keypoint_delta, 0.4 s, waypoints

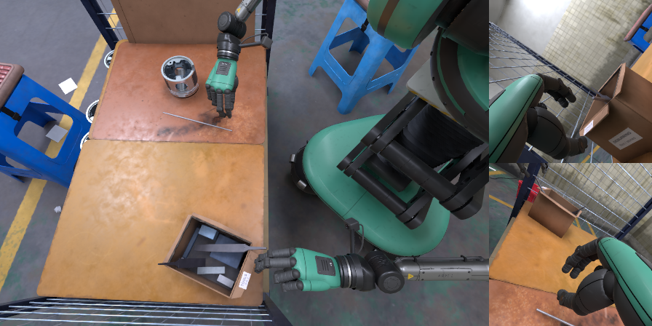R -54 617 417, 0 93 -38, -28 -36 -89, 24, tips 15 27 124, 24 66 125, 6 66 126, -10 40 66, -22 39 59. L 49 580 -16, -76 61 -21, 65 72 -26, 54, tips 15 -13 124, 24 -81 126, 7 -81 126, -10 -40 66, -21 -39 59. Camera 1092, -1 93 37, 100 1 0

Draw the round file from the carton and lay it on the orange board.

done
